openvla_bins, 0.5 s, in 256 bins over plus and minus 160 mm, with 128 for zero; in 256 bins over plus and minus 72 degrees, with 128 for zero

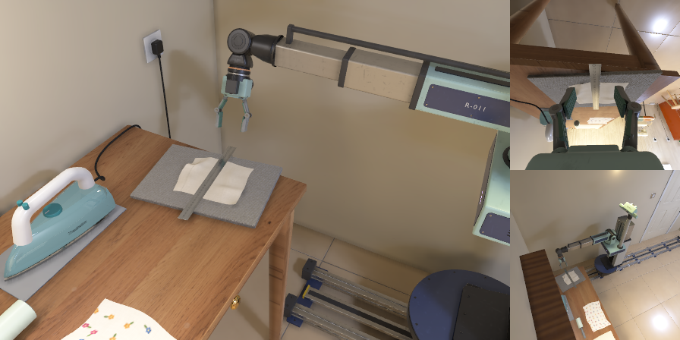R -67 -125 1256, -15 97 21, 95 20 -25, 64. Base. Camera 778, 0 -78 -63

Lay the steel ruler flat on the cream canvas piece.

134 86 114 128 128 128 186 128 128 128
